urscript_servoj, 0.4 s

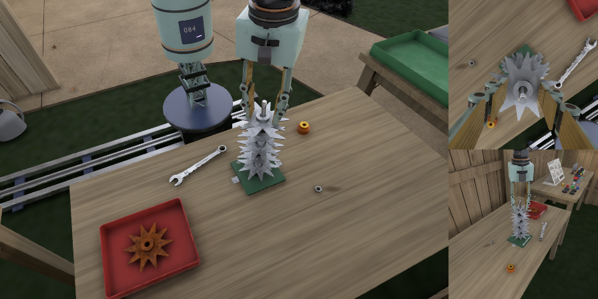R joints 4 48 77 0 55 -138, 950 -63 280, 0 0 -100, -72 -69 0, 58. Torso joints 164. Camera 1362 -327 741, -58 21 -79, 39 92 -4
servoj([0.0693, 0.8368, 1.3514, 0.0025, 0.9539, -2.4038])
rq_move(171)
set_torso([0.164])

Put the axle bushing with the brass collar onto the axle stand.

servoj([0.0412, 0.7923, 1.3615, 0.0021, 0.9879, -2.3754])
rq_move(155)
